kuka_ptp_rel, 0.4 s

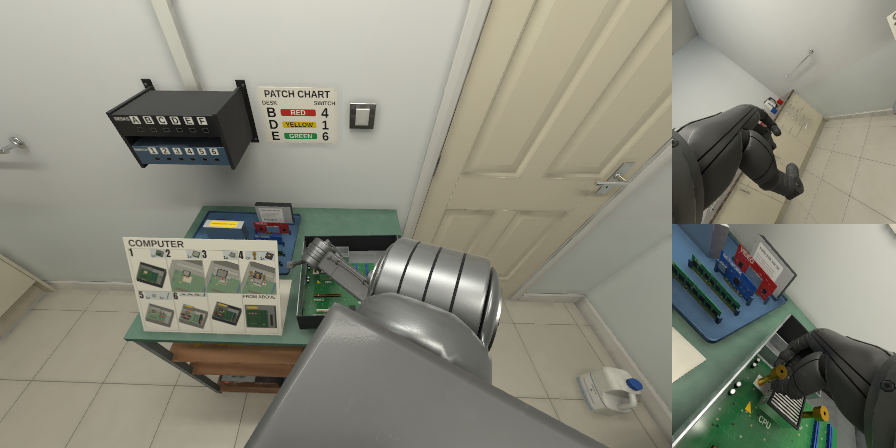R joints -11 19 16 98 -6 -64 48, 395 -461 81, 2 -1 -100, 59 -81 2, 10, tips 11 27 105, 20 52 105, 4 47 105, -9 35 47, -18 35 43. L joints 13 53 -8 126 29 -64 26, 530 301 378, 41 8 -91, -90 15 -40, 28, tips 13 -11 91, 13 -67 92, 5 -36 62, -8 -34 55, -18 -33 50. Torso joints 921. Base. Head -60 46. Camera 91 -69 773, 35 -61 -72, -87 -50 0

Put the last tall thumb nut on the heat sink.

R: PTP_REL {A1 -8.39, A2 22.21, A3 -8.45, A4 -4.32, A5 38.50, A6 22.59, A7 -31.22}
R: GRIP(16.8)
R: SET_thumb({thumb_x -1.5, thumb_y -6.6, thumb_z 0.5})
R: SET_index({index_x 0.0, index_y 4.8, index_z 0.1})
R: SET_middle({middle_x -0.1, middle_y 4.5, middle_z 0.3})
L: PTP_REL {A1 -0.13, A2 0.07, A3 0.12, A4 0.08, A5 0.04, A6 0.04, A7 0.03}
L: GRIP(28.5)
